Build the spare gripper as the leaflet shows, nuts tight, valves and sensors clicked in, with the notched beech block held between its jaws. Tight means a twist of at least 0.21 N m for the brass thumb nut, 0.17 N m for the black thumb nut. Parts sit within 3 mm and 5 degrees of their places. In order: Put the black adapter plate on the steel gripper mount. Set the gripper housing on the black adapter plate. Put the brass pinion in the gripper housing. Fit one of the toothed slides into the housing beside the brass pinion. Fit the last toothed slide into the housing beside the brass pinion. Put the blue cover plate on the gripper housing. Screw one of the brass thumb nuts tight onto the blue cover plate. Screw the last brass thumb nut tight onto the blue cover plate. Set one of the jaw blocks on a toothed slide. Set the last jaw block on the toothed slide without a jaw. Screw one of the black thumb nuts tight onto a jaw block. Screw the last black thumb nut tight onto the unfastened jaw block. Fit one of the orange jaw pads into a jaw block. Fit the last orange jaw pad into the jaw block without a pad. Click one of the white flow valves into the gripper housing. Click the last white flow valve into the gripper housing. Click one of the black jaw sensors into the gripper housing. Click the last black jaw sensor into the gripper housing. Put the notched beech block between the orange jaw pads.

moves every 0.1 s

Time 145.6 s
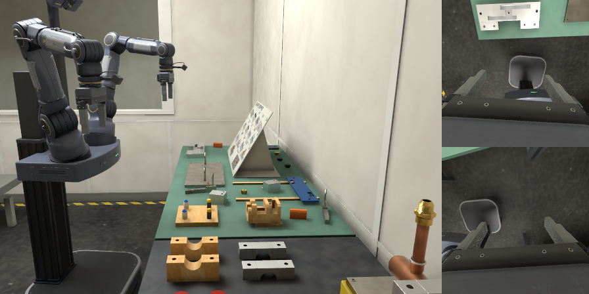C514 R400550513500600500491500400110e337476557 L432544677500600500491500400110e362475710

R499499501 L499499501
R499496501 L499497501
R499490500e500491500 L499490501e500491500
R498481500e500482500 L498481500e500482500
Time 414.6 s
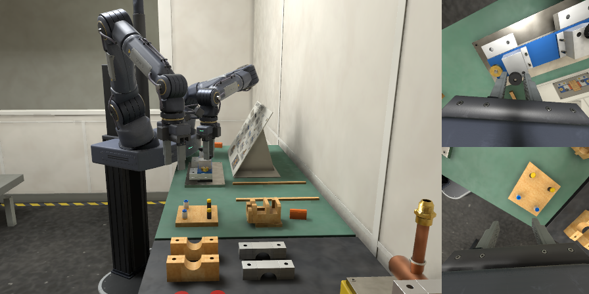C514 R463574494500600500564500423062e414472537 L486589572500600500533500595031e525514637

L499499501500443500500
L500499501500444500500e495489499
L500499501500444499500
L500500502500444500500e494489499
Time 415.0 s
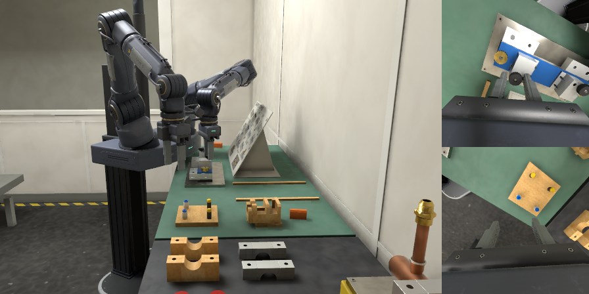C514 R463574494500600500564500423062e414472537 L486589572501600501455500589031e523509637

L499499501500443500500
L499499502500443500500e494489499
L499499501500444499500
L500499501499443499500e493488499
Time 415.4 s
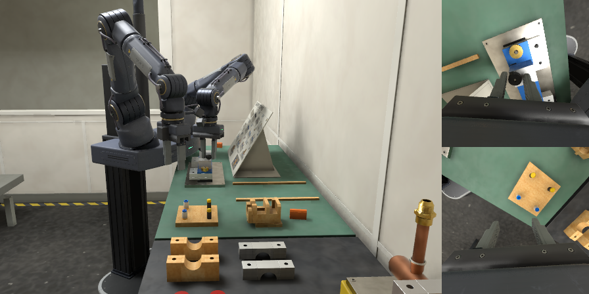C514 R463574494500600500564500423062e414472537 L486589572501600501408500538031e520503636

L500499501499444500500
L500499502500443500500
L500499502500443500500e489486498
L499499501500444500500
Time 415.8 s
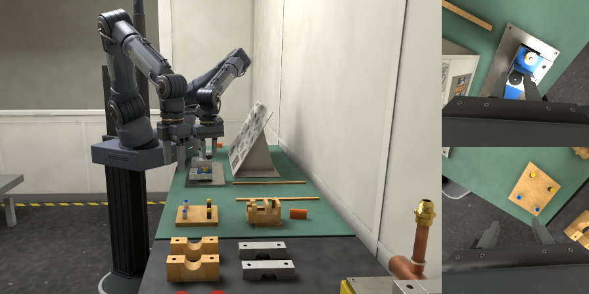C514 R463574494500600500564500423062e414472537 L486589572501600501413501451031e516498636

L499500501499443500500e489488498
L500499501499444500500
L500499502500444500500
L500499501500443500500e487487497
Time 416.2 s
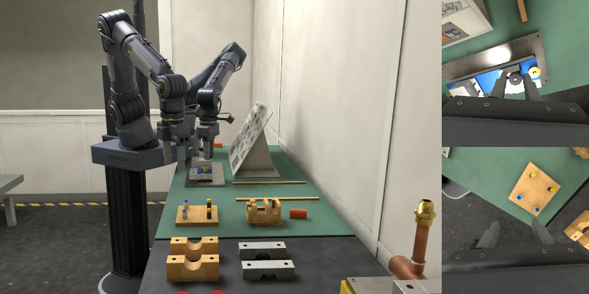C514 R463574494500600500564500423062e414472538 L486589572500600501475501403031e510492635

L500500501500442499500
L500500502500448499500e488489497
L499499501499465500500
hold
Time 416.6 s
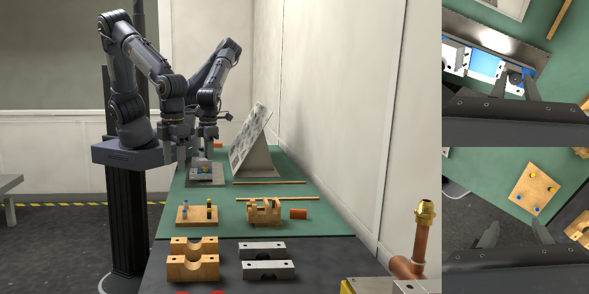C514 R463574494500600500564500423062e414472537 L486589572500600500534500406031e505487634

hold
L500499502500500500469
hold
hold
hold
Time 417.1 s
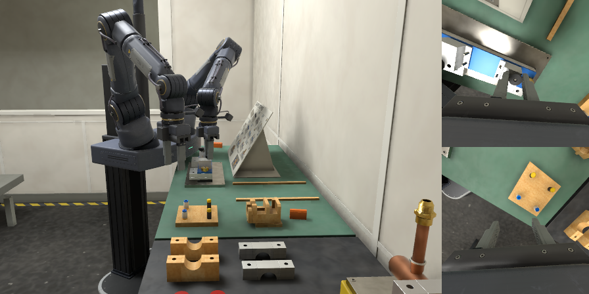C514 R463574494500600500564500423062e414472537 L486589572500600500535500406024e505487634

hold
hold
L499499501500523500500
L499499501500545500500
L500499501500557500500e516515503
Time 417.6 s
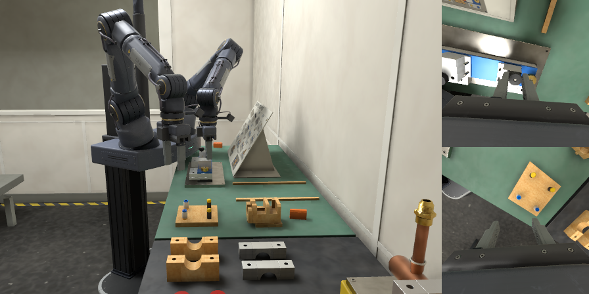C514 R463574494500600500564500423062e414472537 L486589572500600501505500400024e507489634

L500499501500556500500
L500499501500556500500
L499499501500557500500e514516502
L499499502500557500500
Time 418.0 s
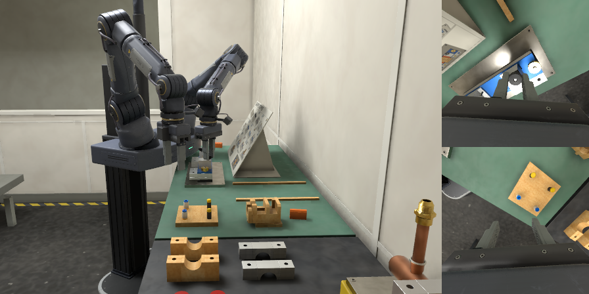C514 R463574494500600500564500423062e414472537 L486589572501600500439501421024e513495636

L500500502500556500500
L500499502500557500500e512516501
L500499501501557500500
L499499501501557500500
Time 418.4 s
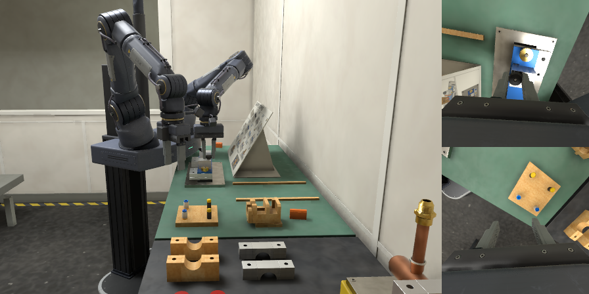C514 R463574494500600500564500423062e414472537 L486589572501600500400501498024e518501637

L499499501500557500500e509515501
L499499502500557500500
L500499502500556500500
L500499501500557500500e508516500
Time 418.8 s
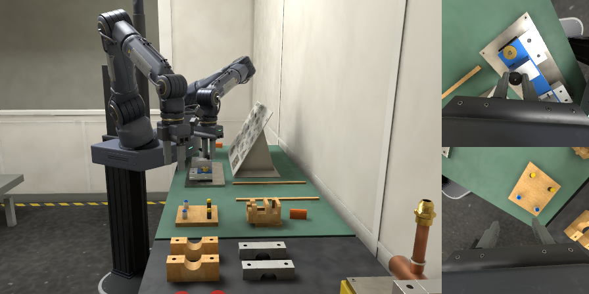C514 R463574494500600500564500423062e414472537 L486589572501600500430500571024e521506637

L500499501500556500500
L499499501500556500500
L499499502500557500500e505513500
L499499502501557500500
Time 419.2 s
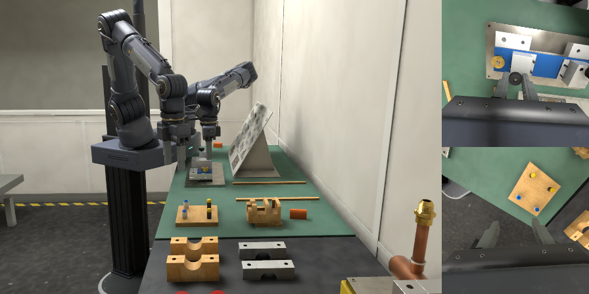C514 R463574494500600500564500423062e414472537 L486589572501600500492500600024e524512637

L500499502501558500500e506515500
L500499502501556500500
L500499502500557500500
L499500502501557500500e504512500
